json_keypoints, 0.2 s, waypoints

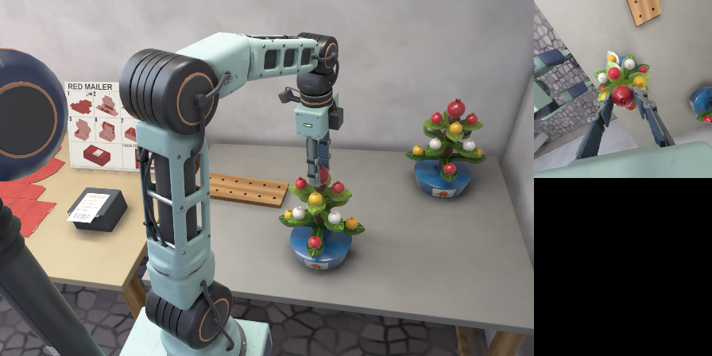R 416 -170 283, 0 -1 -100, 96 -26 1, 44. Base. Camera -312 -261 890, 73 22 -64, 20 -97 -10
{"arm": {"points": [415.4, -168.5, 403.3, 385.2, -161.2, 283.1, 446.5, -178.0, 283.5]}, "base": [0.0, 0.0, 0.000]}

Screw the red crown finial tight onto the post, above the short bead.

{"arm": {"points": [415.5, -169.1, 403.4, 396.4, -151.1, 283.2, 435.8, -188.2, 283.5]}, "base": [-0.2, -0.1, 0.000]}
